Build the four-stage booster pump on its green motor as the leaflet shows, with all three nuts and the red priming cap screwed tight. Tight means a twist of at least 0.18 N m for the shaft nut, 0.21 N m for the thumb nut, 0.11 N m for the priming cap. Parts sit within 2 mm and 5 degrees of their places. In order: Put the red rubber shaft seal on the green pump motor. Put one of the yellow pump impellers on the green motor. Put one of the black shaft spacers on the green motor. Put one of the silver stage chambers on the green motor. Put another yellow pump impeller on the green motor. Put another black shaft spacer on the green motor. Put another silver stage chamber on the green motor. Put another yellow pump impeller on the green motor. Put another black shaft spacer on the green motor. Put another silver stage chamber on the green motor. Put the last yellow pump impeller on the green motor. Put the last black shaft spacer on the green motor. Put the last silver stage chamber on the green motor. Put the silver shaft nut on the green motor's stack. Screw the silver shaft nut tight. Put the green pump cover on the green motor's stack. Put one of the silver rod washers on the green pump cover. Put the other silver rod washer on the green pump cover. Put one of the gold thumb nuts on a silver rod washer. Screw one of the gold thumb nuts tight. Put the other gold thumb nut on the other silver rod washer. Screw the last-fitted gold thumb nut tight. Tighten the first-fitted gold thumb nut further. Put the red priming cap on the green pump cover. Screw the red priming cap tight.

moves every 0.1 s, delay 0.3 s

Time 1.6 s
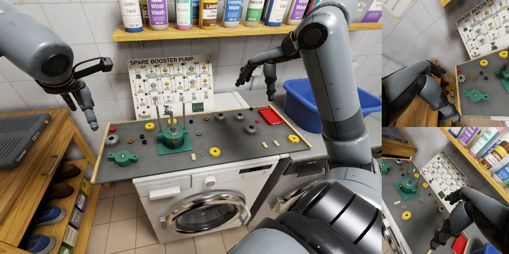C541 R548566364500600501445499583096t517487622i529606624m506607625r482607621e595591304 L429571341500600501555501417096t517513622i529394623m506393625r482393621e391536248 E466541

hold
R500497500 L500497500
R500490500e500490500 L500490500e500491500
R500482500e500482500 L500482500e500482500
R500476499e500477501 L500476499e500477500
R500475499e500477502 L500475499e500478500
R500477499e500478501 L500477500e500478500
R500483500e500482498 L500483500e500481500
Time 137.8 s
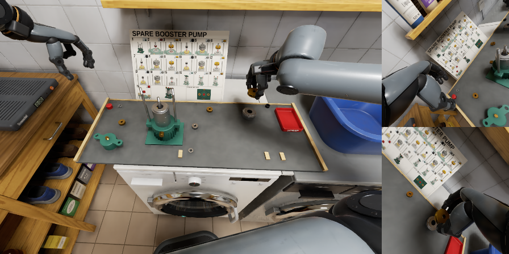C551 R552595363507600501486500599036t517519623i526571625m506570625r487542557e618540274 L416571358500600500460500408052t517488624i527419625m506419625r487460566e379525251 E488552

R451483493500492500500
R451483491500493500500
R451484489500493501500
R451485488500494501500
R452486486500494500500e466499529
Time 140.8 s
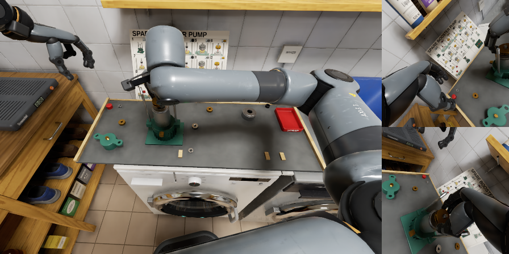C551 R474592347505600503451500587036t517519623i526571625m506570625r487542556e572565319 L416571358500600500460500408052t517488624i527419625m506419625r487460566e379525251 E488552

hold
R500501500
hold
hold
Rt502512498i499493499m500494498r500501500
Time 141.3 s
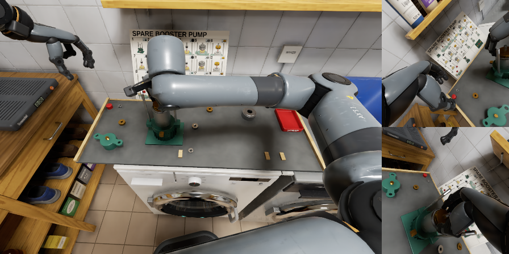C551 R473595347505600503451500587036t517519623i526571625m506570625r487542556e573566319 L416571358500600500460500408052t517488624i527419625m506419625r487460566e379525251 E488552

Rt501504500i500498500m500498500r500501500
Rt500499500i500501500m500501500r500499500
Ri500501500r500499500
Rt500499500i500502500m500502500
Rt500498500i500502500m500503500
Rt500495500i501506500m500508500r500500502
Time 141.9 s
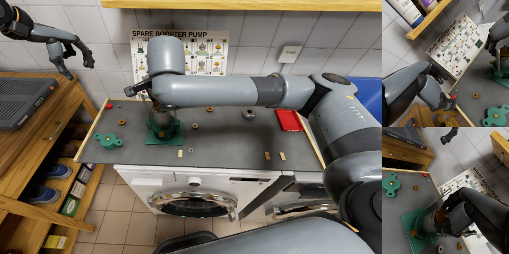C551 R473595347505600503451500587039t517517624i526573625m506572625r487542556e573566319 L416571358500600500460500408052t517488624i527419625m506419625r487460566e379525251 E488552

Rt500494500i501507500m500508500r500499505
Rt500497500r500499507
Rr500498506
R500498499t500501500r500499505
R500488499
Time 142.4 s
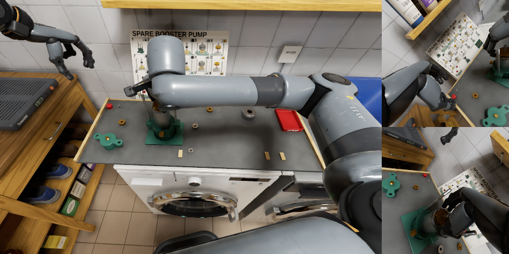C551 R473595347505600503451500587051t517512624i527579625m506580625r487541560e573566319 L416571358500600500460500408052t517488624i527419625m506419625r487460566e379525251 E488552

R500475500r500500502
R502463501499499499500
R506458502499497499500
R520464507499494500500e517482496
R535475512500492500500
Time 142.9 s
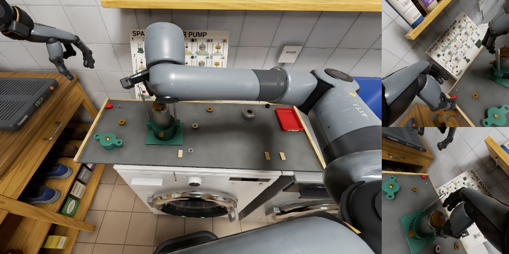C551 R473588347505600503451500587052t517512624i527581625m506581625r487540566e572564320 L416571358500600500460500408052t517488624i527419625m506419625r487460566e379525251 E488552

R545488514500490500500
R549499516499489500500
R549507516499489501500
R547511516499488501500
R546513516499487500500
